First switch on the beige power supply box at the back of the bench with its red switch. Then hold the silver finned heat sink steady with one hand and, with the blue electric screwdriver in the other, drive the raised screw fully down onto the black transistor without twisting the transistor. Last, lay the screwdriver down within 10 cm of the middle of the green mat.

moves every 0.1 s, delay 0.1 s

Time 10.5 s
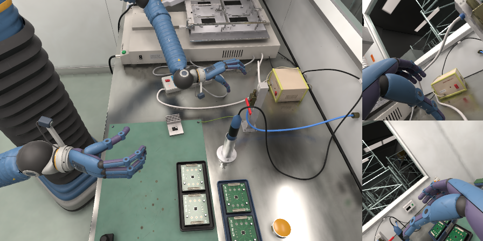C553 R469632335581508558558487420072t515499642i523586642m506586642r490586638e304688333 L559691449580560509445578469088t515510641i523407642m506407642r490406637e457645548

R500499501 L500498500
R508501506501498499500 L503501500
R518504513501495499500 L508505500
R529510518502492500500 L514510500e502505489
R538516521502490500500 L518513501500499499500e503506486
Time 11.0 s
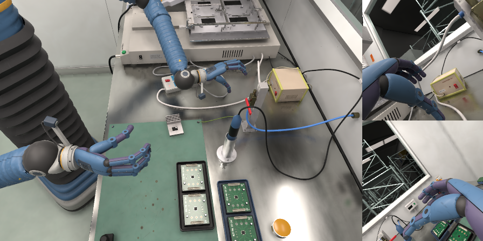C553 R474633339579507562562487423072t515499642i523586642m506586642r490586638e309685331 L561693450580560509445578469088t515510641i523407642m506407642r490406637e457646546

R541521519502490500500 L521513501
R541526515501492500500 L522512501
R540529512501493500500 L524507501
R539531510501495499500 L525504503
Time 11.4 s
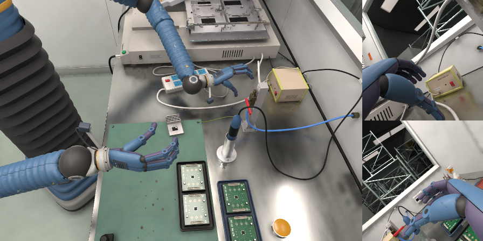C553 R492643347570505572572489431072t515499642i523586642m506586642r490586638e321672319 L571699450580559509446578468088t515510641i523407642m506407642r490406637e458649540

R537532508501497500500 L525502502
R536533507500498500500e544438472 L524501501
R536531507501498500500e550443486 L525499502
R536531509501498501500e553456504 L525499502
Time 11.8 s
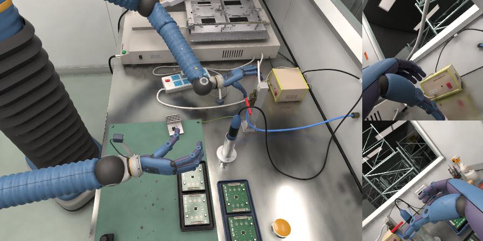C553 R508657351566502575575489435072t515499642i523586642m506586642r490586638e338648308 L582701451580559509446578468088t515510641i523407642m506407642r490406637e460649535

R537531513502499502500e554469519 L523498502
R538528514503499503500e555476530 L519498501
R536523515504499503500e552482536 L515498501
R533517514504500503500e547485538 L510497501
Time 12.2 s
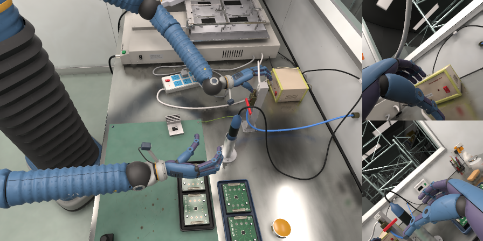C553 R524671356564501577577494436072t515499642i523586642m506586642r490586638e358637318 L592701451580559509446578468088t515510641i523407642m506407642r490406637e462649530

R526513512503500503500e538489535 L504498501
R519507510502500503500
R509502506
R502499502
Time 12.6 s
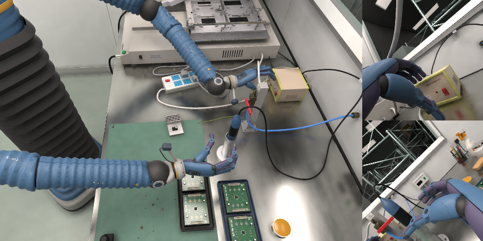C553 R535676361563499577577499437072t515499642i523586642m506586642r490586638e369634327 L594702452580559509446578468088t515510641i523407642m506407642r490406637e462649529

L498497499
hold
hold
hold
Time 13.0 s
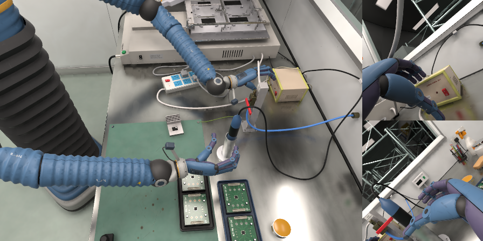C553 R535676361564500577577500436072t515499642i523586642m506586642r490586638e369634328 L594701451580559509446578468088t515510641i523407642m506407642r490406637e462649529

L499497500
R497496501
R496496501
R496496501
hold
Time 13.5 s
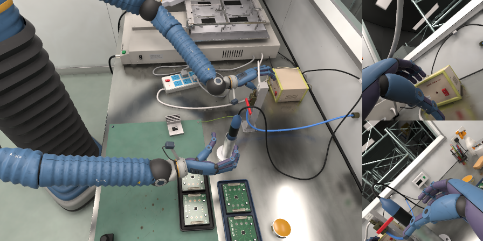C553 R535676361564500577577500436072t515499642i523586642m506586642r490586638e368635327 L594701451580559509446578468088t515510641i523407642m506407642r490406637e462649529

hold
R498498500
L500498501
L516497502
L536494502
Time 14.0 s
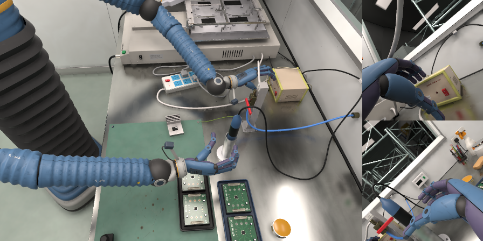C553 R534676361564500577577500436072t515499642i523586642m506586642r490586638e368635327 L595701452580559509446578468088t515510641i523407642m506407642r490406637e462649527

L550483503e516491463
L552472503e518485462
L524481502
L486502500
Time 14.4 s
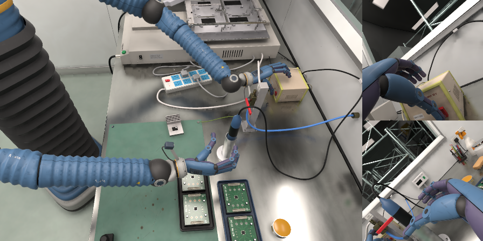C553 R535676361564500577577500436072t515499642i523586642m506586642r490586638e368634327 L614695452580559509446578468092t514514640i523407642m506407642r490406637e468645517

L462513500t501495501
L455510498t500499500
R498498501 L460505498
L467505497
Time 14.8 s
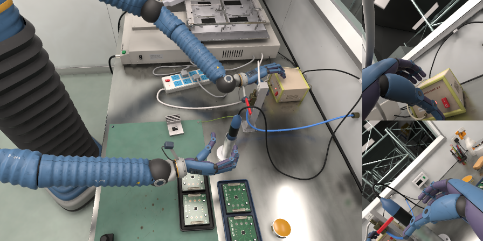C553 R534675361564500577577500436072t515499642i523586642m506586642r490586638e368635327 L602699452580559509446578468088t515510641i523407642m506407642r490406637e464648525

L480503498500500500500
R498498500 L490500498e500500499
L497497500
hold
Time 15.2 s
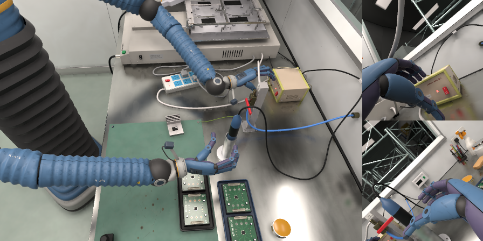C553 R534676361564500577577500436072t515499642i523586642m506586642r490586638e368635327 L593702451580559509446578468088t515510641i523407642m506407642r490406637e462649530

hold
R503497505t500503500i500497500m500498500r500497500 L487497499t500502503i500497500m500497500r500497500
R508497511t500505501i500495500m500495500r500495500 L473496498t500505501i500494500m500494500r500494500
R513497518t500505501i500495500r500495500 L458495498t500511498i500491500m500491500r500491500
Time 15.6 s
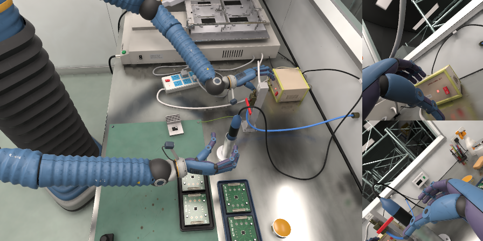C553 R536676362563500577577500437069t515501643i523584642m506585642r490585638e370634329 L590701451580559509446578468090t515510644i523405642m506405642r489405637e461649533

R515498521t500505500i500495500m500495500r500495500 L450492497500500501500t500512496i500490500m500490500r500490500
R515497522t500504500i500495500m500495500r500495500 L446489495499502504500t500511497i500489500m500487500r500489500e493495525
R513497519t500505500i500495500m500495500r500495500 L447485493497503508500t500507497m500487499r500492500e495489526
R510497515t500505500i500495500m500495500r500495500 L447484491497504511500i500495500m500493500r500495500e496487524
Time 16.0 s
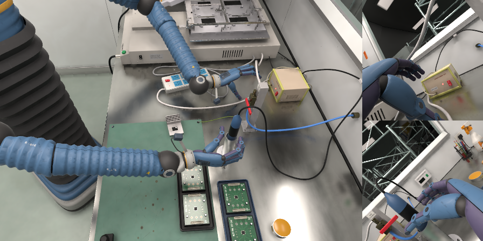C553 R542676369563500577577500437057t515507644i523578642m506579642r490579638e376634337 L573700450579561507444576468114t515523640i523394642m506394642r489393638e458648541

R507498510t500505500i500495500m500496500r500495500 L448485488496504513500m500499500e497488520
R502498506t499505500i500495500m500496500r500495500 L449487486496505514500m500502500
Rt499500500i500495500m500496500r500495500 L449490484496505514500
R499498501i500495500m500496500r500495500 L450492483496505514500
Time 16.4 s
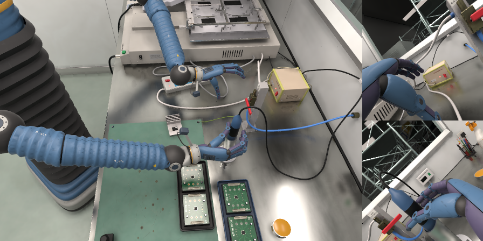C553 R545675374563500577577499437043t515514644i523571642m506573642r490572638e380633343 L548695444565576498428562469116t515527638i523389642m506388642r489388638e456642552

Ri500495500m500496500r500495500 L450494483496504513500e498497506
Ri500495500m500496500r500495500 L451495482495504513500e499498504
R498498502t500501500i500495500m500496500r500495500 L451497481495505513500e498501502
Rt500501500i500495500m500496500r500495500 L451499480495505513500e497505500
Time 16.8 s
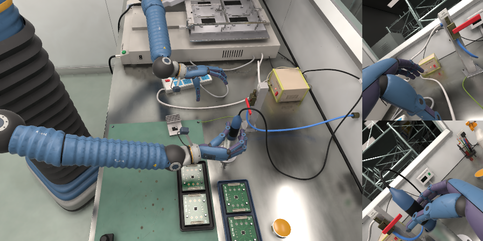C553 R546675374563500577577499437041t515511644i523565642m506567642r490565638e380633343 L527693436550586489416545470116t515527638i523389642m506389642r489388638e455641555

R498498501t500501500i500495500m500496500r500495500 L451499479495504513500e498506497
Ri500501500m500496500r500499500 L451500479494504513500e497507496
Rt500501500i500501500m500496501 L452500480494504513500e496508497
Rt499500500m500496501 L456500483494504512500e496508498
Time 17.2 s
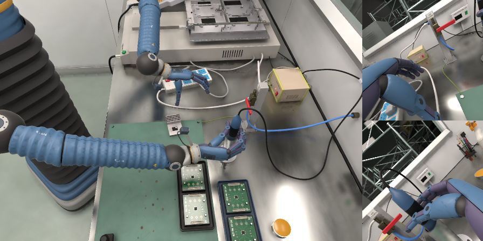C553 R546675374564500577577499436038t515510644i523562642m506563642r490562638e380633344 L506695427532592479408526473116t515527638i523389642m506389642r489388638e454643554

Rt500501500i500499500m500501500r500499499 L461501486494503511500e496507500
Rt500508501i499495498m500499498r500498499 L469501489494503509500
L477499492495502507500
Ri500496499m500498499 L488499496497501504500
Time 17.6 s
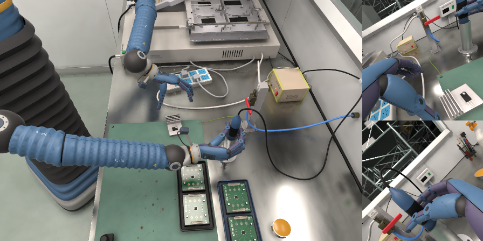C553 R546675374564500577577499436036t515511644i523561642m506562642r490562637e380633344 L490695421518594470404511475116t515527638i523389642m506389642r489388638e452646554

Rt500507501i500496499
Rt500508501i500495499
Rt500509501m500497500
R498498501t500510501i499494498m500497499r500498499 L498498500
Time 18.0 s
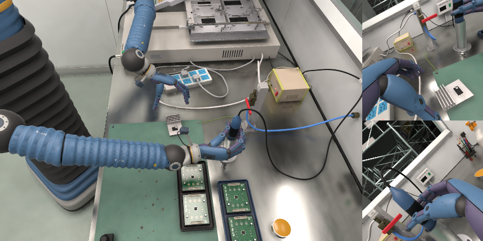C553 R546675374564500577577499436035t515512645i523561642m506562642r490562637e380633344 L489696420516593468403508475116t515527638i523389642m506389642r489388638e452646555

hold
Rt500511501i499493498m500497499r500497499
Rt500512501m500496499
Rt500513500i499492497
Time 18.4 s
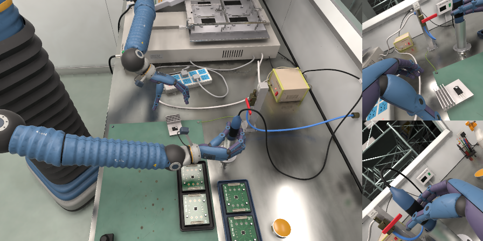C553 R546675374564500577577499436034t515513645i523561642m506562642r489562637e380633344 L488696420516594468403508476116t515527638i523389642m506389642r489388638e452646555

Rt500514500i499491497m500496498
hold
Rt500516501i498490497m500495498r500496499
Rt500517501i498489496
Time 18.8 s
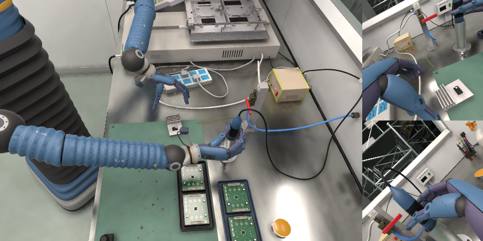C553 R546675374564500577577499436033t516514645i523561642m506562642r489562637e380633344 L488696420516594468403508476116t515527638i523389642m506389642r489388638e452646555

hold
Rt500518500i499487495m500493497r500495498 L498499500
hold
Rt499520500i498486495
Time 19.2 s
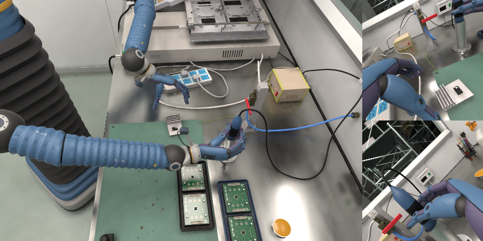C553 R546675374564500577577499436031t516515645i523561642m506561642r489562638e380633344 L488696420516594468403508476116t515527638i523389642m506389642r489388638e452646555

hold
Rt499522500i498485494m500492497
Rt500523500
Rt500524500i498484494r501494498
Rt500525499m499491496
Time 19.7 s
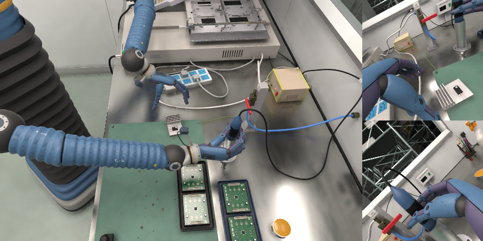C553 R546675374564500577577499436030t515517646i523561642m506561642r489562638e380633344 L488696420516594468403508476116t515527638i523389642m506389642r489388638e452646555

Rt500525499i498483493
Rt500526499i498482493
Rt500527499i498481492m500490495r500493498
Rt500528498
Rt500529498i498480492
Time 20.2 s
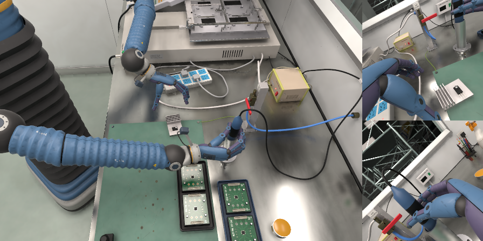C553 R546675374564500577577499436029t515517646i522562642m506561642r489562638e380633344 L488696420516594468403508476116t515527638i523389642m506389642r489388638e452646555

Rt500531498m500489495r501492497
hold
Rt500533498i497478491
hold
Rt500535497i497477490m500488495
hold
Rt500537496m499488494
hold
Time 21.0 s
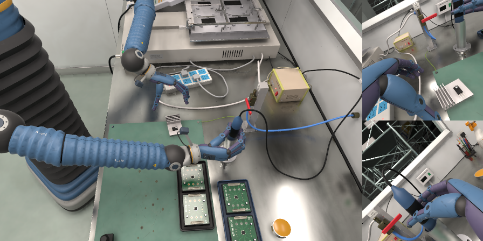C553 R546675374564500577577499436028t515518646i523562643m506562643r490562638e380633344 L488696420516594468403508476116t515527638i523389642m506389642r489388638e452646555

hold
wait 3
R498487501 L500504497t500497502i500501500m500501500r500501500
R498475501 L501511495t500480503i500505500m500504500r500504500
R499460501 L502518492t500480503i500505500m500505500r500505500
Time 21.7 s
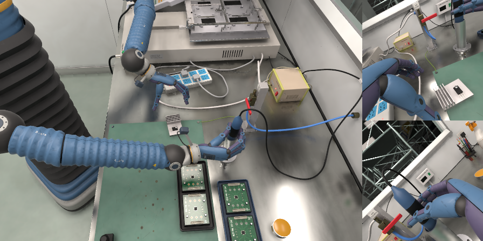C553 R546673374564500577577500436028t515519646i523562643m505562643r490562638e379632341 L489698419515594468403508476116t515524640i523389642m506389642r489389638e451648554

R497452501 L502522491t500492502i500504499m500505500r500505500
R497447501 L502522491t500503499i500504499m500505500r500505500e497512490
R495448501501499500500 L502520493t500503502i500505500m500505500r500505500e498510491
R487455506500495497500 L502515494t500496498i500506500m500505500r500505500e498508493
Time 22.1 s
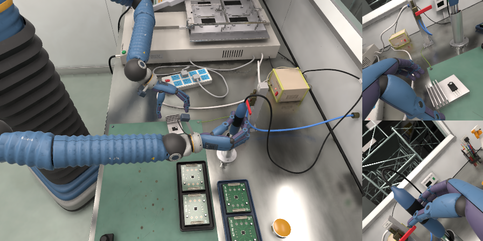C553 R546655374564500577577500436028t514519646i522562643m505562643r490563638e375629332 L490707416516594468403508476100t515512642i523396642m506396642r489396638e450652550

R476468511499490494500 L501511496t500495499i500507500m500505500r500505500
R463484518499487493500e493471474 L500505498t500496498i500506500m500505500r500505500
R455499522499486495500 L499501499i500506500m500505500r500505500
R451509524500486497500 Li500506500m500505500r500505500
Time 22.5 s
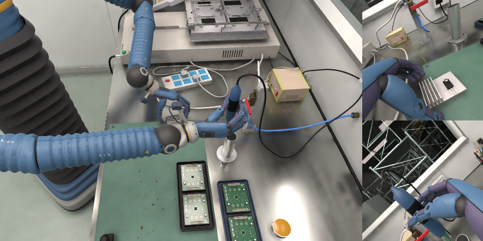C553 R535644380553497585585494447028t514519646i522562643m505562643r490563638e370620320 L491712415515594468403508476088t515507642i523404642m506402642r490402638e449654549

R451512526501486498500 Li500506500m500505500r500505500
R452514527501487500500 Li500506500m500505500r500505500
R452515527501488502500 Lt500501500i500506500m500505500r500505500
R453517527500490503500 Lt500502500i500505500m500505500r500505500
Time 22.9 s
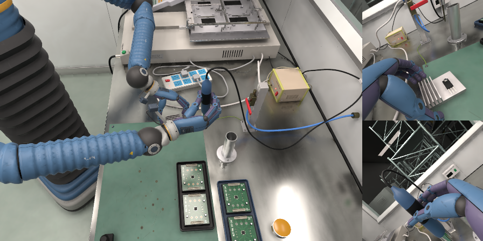C553 R515650391537496593593493463028t514519646i522562643m505562643r490563638e363619312 L491712414516594468403508476085t515510644i523412642m506409642r490409638e449654549

R454518527499493504500e486502488 Lt500502499i500505500m500505500r500505500
R460520523498495505500e487506491 Lt500503500i500505500m500505500r500505500
R469519517498497505500e489510495 Li500505500m500505500r500505500
R482521510e496511501 Li500505500m500505500r500505500
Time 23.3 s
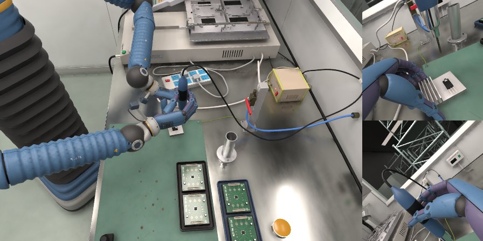C553 R498658401529499596596499471028t514519646i522562643m505562643r490563638e355623306 L491712415516594468403508476080t515512642i523419642m506415642r490415638e449654549

R492519504e502507505 Li500505500m500505500r500505500
R498511501e506502506 Li500500501m500505500r500505500
Re505499504 Li500499500m500505500r500505500
R498498500 Lm500505500r500505500
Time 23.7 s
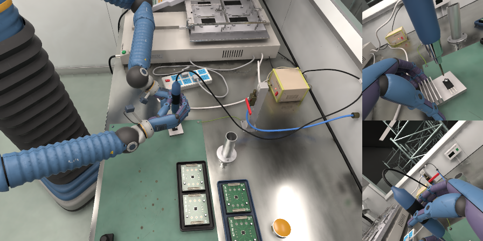C553 R495665403528500596596500472028t514519646i522562643m505562643r490563638e355625307 L491712415516594468403508476075t515512642i523422642m506421642r490421638e449654549

Rt503537497m501488495r500491497 Lm500505500r500505500
Lt500496503i500502500m500501500
Lt500481505i499510499m500504499
R499499500 Lt501465505i499518496m500508497
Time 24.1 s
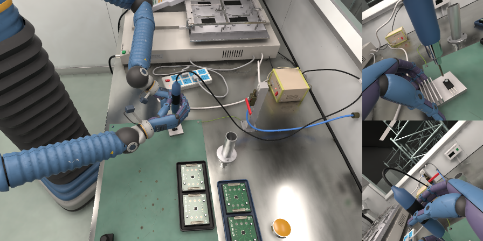C553 R495665403528500596596500472027t515520647i523562643m506562643r489563638e355625307 L491712415516594468403508476071t515509644i523422642m506425642r490427638e449654549

R500503500 Lt501456502i498522494m500511496
R501508499 Lm500512496
R501509499 Li498523493m500514496r500501500
R500506500 Lt504466500i498525493m500516495
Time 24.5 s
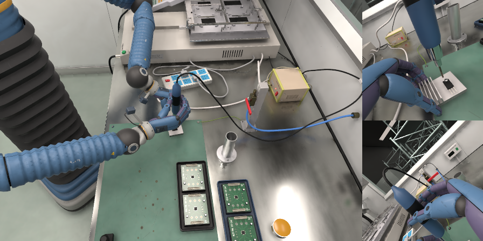C553 R495668403528500596596500472027t515521647i523562643m506562643r489563638e356626308 L491712414516593468403508476058t513497646i523424642m506424642r490427638e449654549

R499503501 Lr500501500
R498502500 Li498524493
R498501500
R499501500 Lt504463502m499515495
